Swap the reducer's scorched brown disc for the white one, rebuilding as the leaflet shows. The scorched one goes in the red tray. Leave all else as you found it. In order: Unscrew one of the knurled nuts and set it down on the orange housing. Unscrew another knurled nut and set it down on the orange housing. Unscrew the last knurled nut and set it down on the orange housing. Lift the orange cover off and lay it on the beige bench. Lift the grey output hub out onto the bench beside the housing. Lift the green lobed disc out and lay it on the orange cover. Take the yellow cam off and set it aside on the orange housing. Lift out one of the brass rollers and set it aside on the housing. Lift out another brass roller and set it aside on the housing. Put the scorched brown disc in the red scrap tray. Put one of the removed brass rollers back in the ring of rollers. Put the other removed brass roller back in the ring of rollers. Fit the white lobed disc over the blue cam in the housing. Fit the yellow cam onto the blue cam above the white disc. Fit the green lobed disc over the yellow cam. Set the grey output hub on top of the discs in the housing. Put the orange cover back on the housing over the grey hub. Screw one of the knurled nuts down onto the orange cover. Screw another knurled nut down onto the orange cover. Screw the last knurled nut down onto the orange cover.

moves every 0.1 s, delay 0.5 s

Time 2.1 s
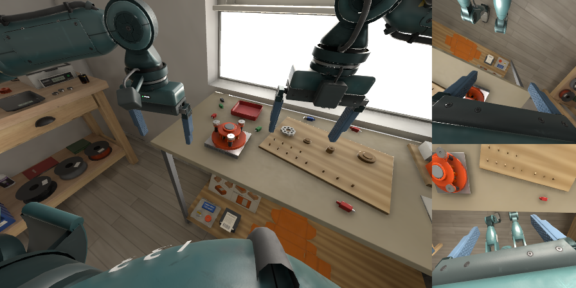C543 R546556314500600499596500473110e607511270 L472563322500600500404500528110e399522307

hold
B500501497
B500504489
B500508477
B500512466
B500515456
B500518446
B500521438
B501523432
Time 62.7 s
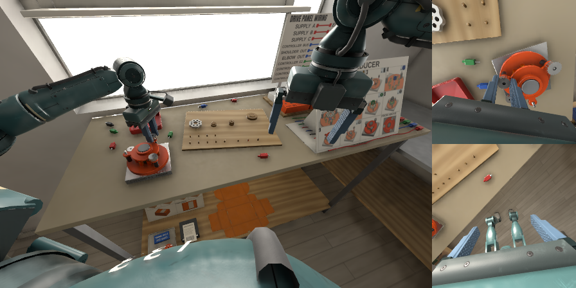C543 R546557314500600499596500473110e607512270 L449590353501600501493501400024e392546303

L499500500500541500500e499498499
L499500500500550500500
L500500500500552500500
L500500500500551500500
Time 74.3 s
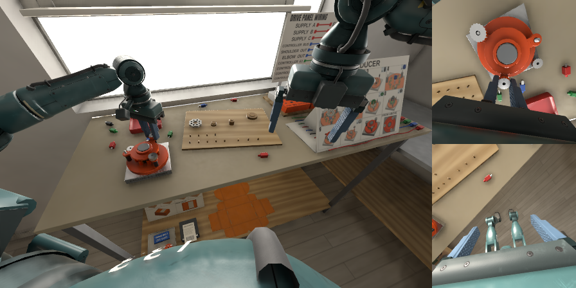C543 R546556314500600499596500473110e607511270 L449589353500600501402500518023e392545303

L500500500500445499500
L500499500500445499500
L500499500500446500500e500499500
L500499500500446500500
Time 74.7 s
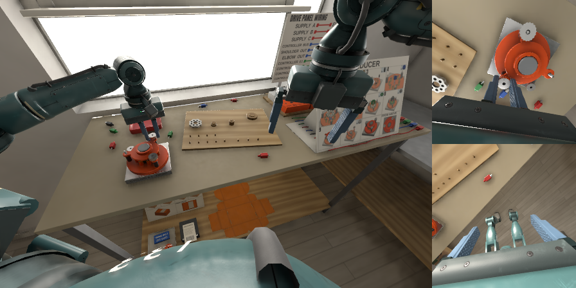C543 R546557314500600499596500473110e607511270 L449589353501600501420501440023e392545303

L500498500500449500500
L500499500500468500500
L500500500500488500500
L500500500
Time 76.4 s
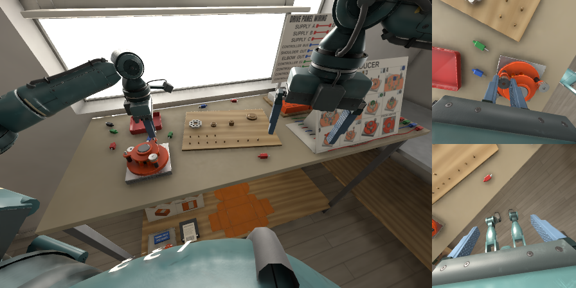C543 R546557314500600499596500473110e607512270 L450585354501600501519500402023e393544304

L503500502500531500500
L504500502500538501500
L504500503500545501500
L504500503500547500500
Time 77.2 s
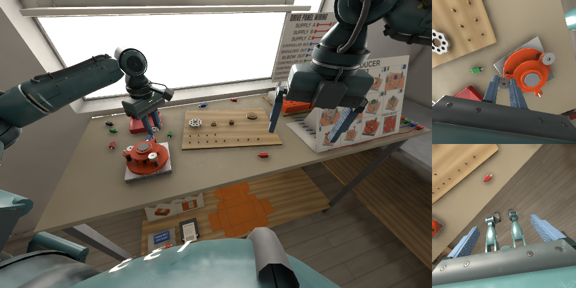C543 R546556314500600499596500473110e607511270 L452583355500600500437501423023e395544307

L502500502500525500500
L503500501500524500500
L502500501500524500500
L502501501500523500500
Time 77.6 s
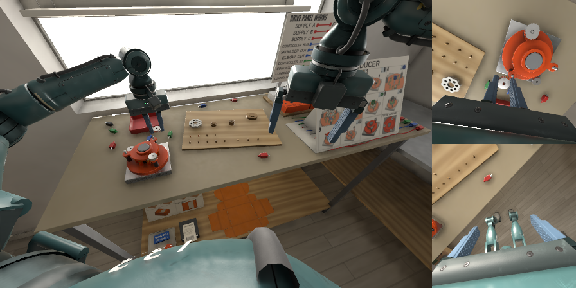C543 R546556314500600499596500473110e607511270 L454584356501600501403501477023e397544308

L502501501500522500500
L502503501500519500500
L501507501500514500500
L501515501500507500500
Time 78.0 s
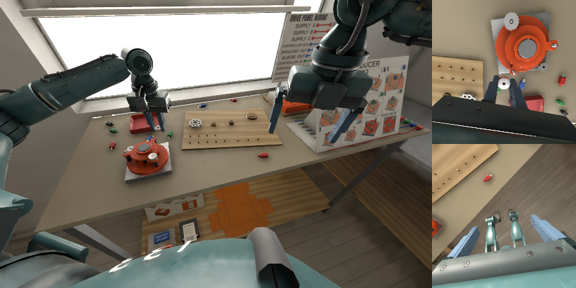C543 R546556314500600499596500473110e607511270 L455584357501600501401501516023e397544308

L500521501
L500525500e498504498
L500526500
L500523500
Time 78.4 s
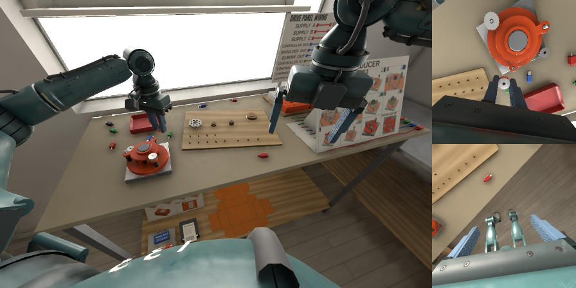C543 R546556314500600499596500473110e607511270 L455585357501600501411501545023e398545309

L500518500500501500500
L500510500
hold
hold
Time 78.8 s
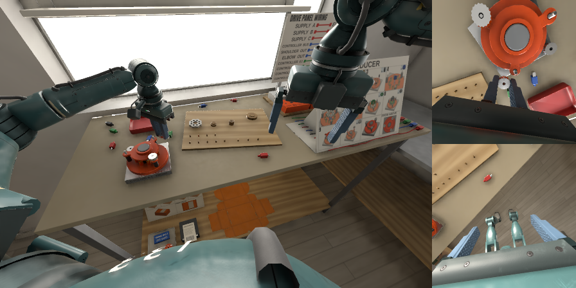C543 R546556314500600499596500473110e607511270 L456595357501600500413501549023e398548308

hold
L500500500500500500511
hold
hold
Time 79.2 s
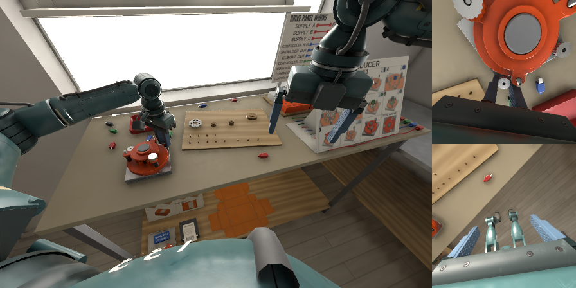C543 R546556314500600499596500473110e607511270 L456601358501600501413501549023e398549308

hold
L500493500
L500481500
L500469500
L500459500
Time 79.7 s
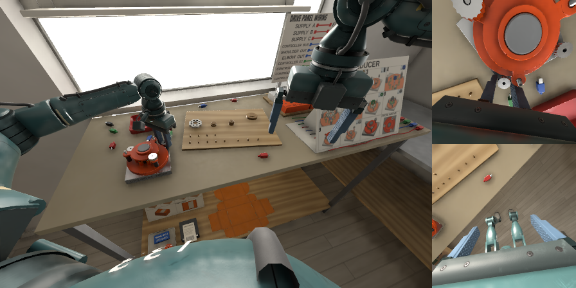C543 R546556314500600499596500473110e607511270 L456601358501600501413500549034e398549308

L500459497500503500500
L500466493500510500500
L500477491500521500500
L500488490499535500500
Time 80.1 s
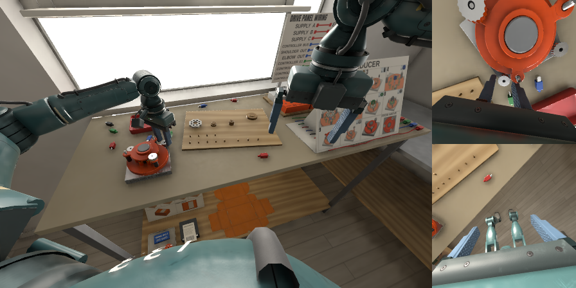C543 R546556314500600499596500473110e607511270 L456596358501600501413500549034e398547308

L500496490499543501500e496496497
L500498489499546501500
L500498487499547500500
L500500486499546500500
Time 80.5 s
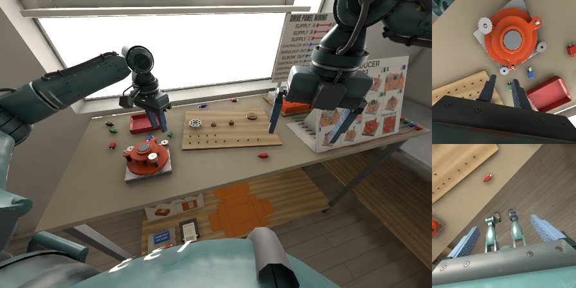C543 R546556314500600499596500473110e607511270 L455580355501600501419500559034e397543308

L500501487500546500500
L501500487500546500500
L501500486500546500500
L500500486500546500500e495497495
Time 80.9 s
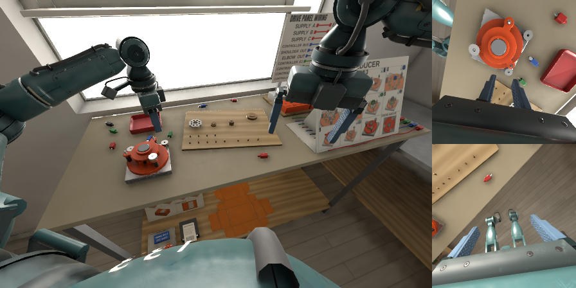C543 R546557314500600499596500473110e607511270 L455577351500600500470500596034e396542307

L500500486500546501500
L500500487500546500500
L500501487500546500500
L500500487500546500500
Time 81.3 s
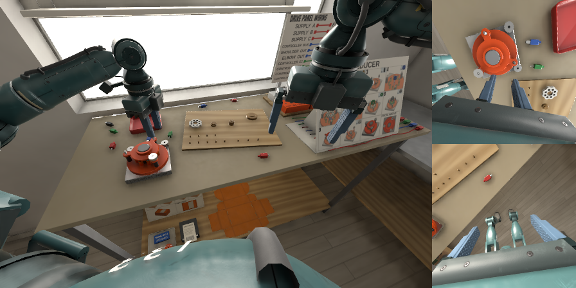C543 R546557314500600499596500473110e607511270 L456577345500600500539500592034e394543305

L500501487500546500500
L500502488499546500500
L501503489499545500500
L501505491500545500500e495499495
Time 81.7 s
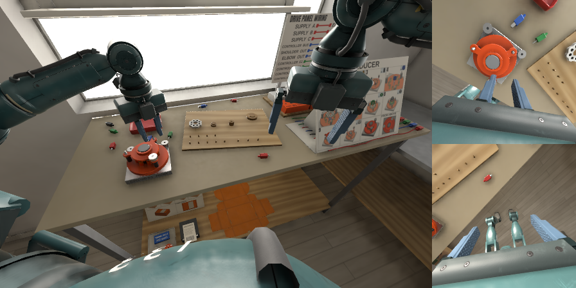C543 R546557314500600499596500473110e607512270 L455578339500600501589500546034e391543302

L500509492500534499500
L500516492500516500500
L500517494500504500500
L500510497
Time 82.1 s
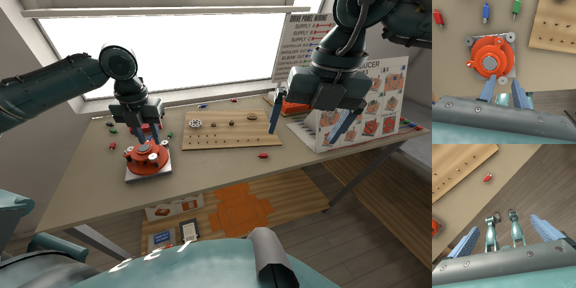C543 R546557314500600499596500473110e607512270 L455578333500600501598500479034e389544301

L500503500
hold
hold
L500500500
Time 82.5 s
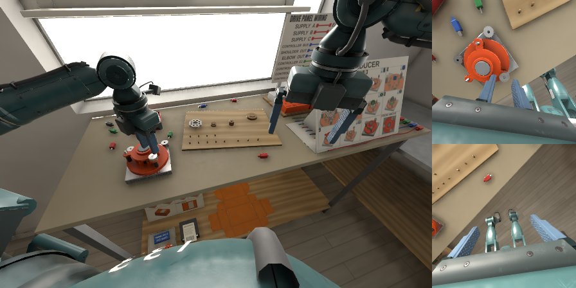C543 R546557314500600499596500473110e607511270 L456584330501600501582500442034e387544298

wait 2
L499504500
L499509500
L500512500
L500513500
L500508500
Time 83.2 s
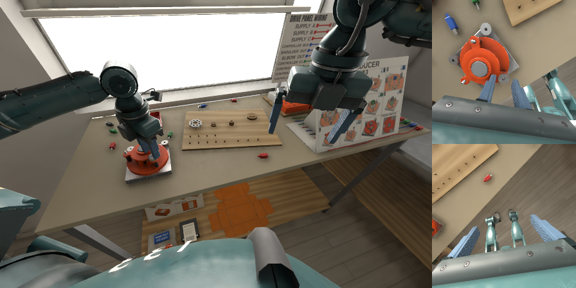C543 R546557314500600499596500473110e607511270 L456585330501600501582500443034e387545298

hold
hold
L500500500500500500479
hold
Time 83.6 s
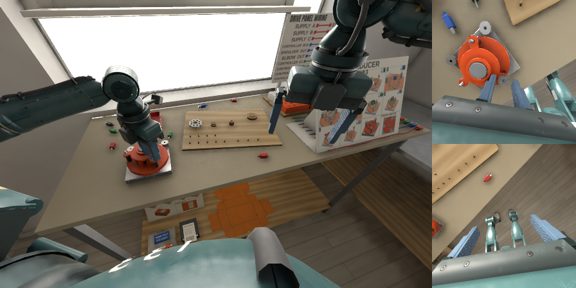C543 R546557314500600499596500473110e607511270 L455589330501600501582500443034e387546297

hold
hold
hold
hold
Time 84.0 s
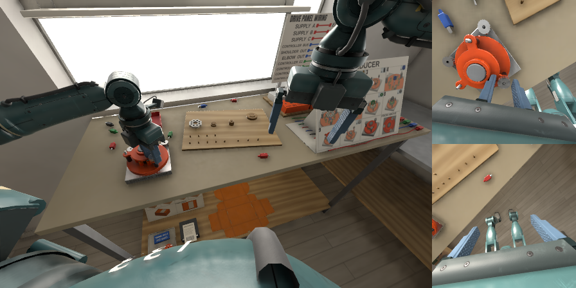C543 R546557314500600499596500473110e607511270 L455590330501600501582500443033e387546297

L500500500500479500500
L500500500500457499500
L500500500500449499500
L500500500500449499500
L500500500500449499500e500496500
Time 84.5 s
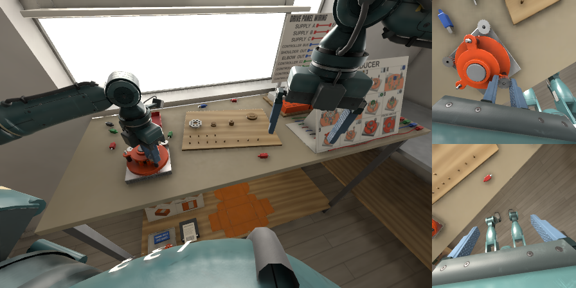C543 R546557314500600499596500473110e607511270 L455590330501600501582500443024e387546297

L500500500500448499504
L500500500500448499500
L500500500500448499500
L500500500500448499500
